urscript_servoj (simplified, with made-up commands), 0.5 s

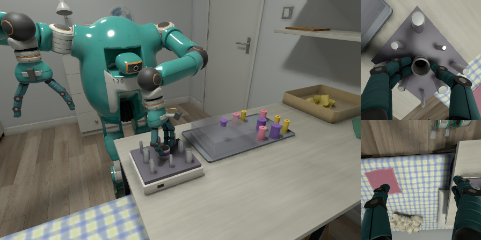R joints 83 88 -65 119 103 -90 -40, 377 -311 1034, 0 0 -100, 0 100 0, 126, tips 0 -75 146, 12 74 147, -12 74 147. L joints 84 22 -68 69 -112 92 15, 538 20 895, 14 12 -98, 67 -74 0, 39, tips 0 29 146, 12 -28 147, -12 -28 147. Torso joints 486. Base. Camera 1099 -186 1310, -80 38 -46, 43 91 0
right: servoj([1.4553, 1.5397, -1.1398, 2.0732, 1.7999, -1.5626, -0.6908])
right: rq_move(0)
right: set_thumb([0.000, -0.075, 0.146])
right: set_index([0.012, 0.074, 0.147])
right: set_middle([-0.012, 0.074, 0.147])
left: servoj([1.4662, 0.3801, -1.1847, 1.2065, -1.9583, 1.6035, 0.2546])
left: rq_move(176)
left: set_thumb([0.000, 0.029, 0.146])
left: set_index([0.012, -0.028, 0.147])
left: set_middle([-0.012, -0.028, 0.147])
set_torso([0.486])
set_base([0.000, 0.000, 0.0000])

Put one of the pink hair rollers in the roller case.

right: servoj([1.4535, 1.5386, -1.1414, 2.0721, 1.7990, -1.5617, -0.6917])
left: servoj([1.4135, 0.6423, -1.1052, 1.3880, -1.9047, 1.6374, 0.0867])
left: rq_move(178)
left: set_thumb([0.000, 0.028, 0.145])
left: set_index([0.012, -0.027, 0.147])
left: set_middle([-0.012, -0.027, 0.146])
set_base([0.000, 0.000, 0.0002])
